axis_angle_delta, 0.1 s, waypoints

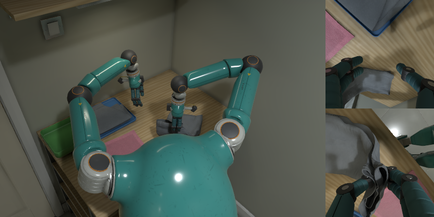R 332 -147 925, -8 2 -100, -93 36 8, 0, tips 0 -10 145, 12 4 147, -12 5 147. L 558 -48 941, -10 -18 -98, 87 -49 0, 63, tips 0 41 146, 12 -40 146, -12 -40 147. Base. Camera -436 239 1820, 68 -28 -67, -35 -94 4

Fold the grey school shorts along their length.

right position: 0.6 1.8 0.1; rotation: -0.43 -0.75 0.50 0.9; gripper: 0.0; thumb: 0.0 2.5 -1.5; index: 0.0 -2.0 -1.1; middle: 0.0 -2.1 -1.1
left position: 0.0 0.0 0.0; rotation: -0.29 -0.31 -0.90 0.1; gripper: 6.4; thumb: 0.0 0.0 0.0; index: 0.0 0.0 0.0; middle: 0.0 0.0 0.0
base: -0.1 -0.6 -1.6
